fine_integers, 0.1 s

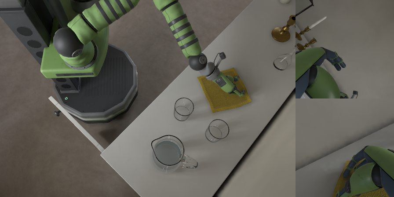R 810 -374 813, 77 21 -60, 26 -97 0, 38, tips 17 3 145, 16 77 144, 6 34 81. L 616 2 1010, -10 -99 7, -99 9 -13, 118, tips 15 27 141, 23 -110 144, 6 -110 144. Camera 375 -834 1775, 1 39 -92, 100 -4 -1
80954,-37360,81321,-26908,-3524,-13386,3759,1678,273,14539,1557,7707,14358,624,3357,8080,61604,232,101041,10201,-12879,12601,11810,1511,2746,14094,2315,-11017,14383,613,-11026,14371

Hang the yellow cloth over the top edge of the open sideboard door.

81007,-37332,81070,-26952,-3539,-13357,3412,1433,639,14541,1508,7552,14355,632,3377,8096,61631,233,101012,10194,-12891,12606,11810,1511,2746,14094,2315,-11017,14383,614,-11026,14370
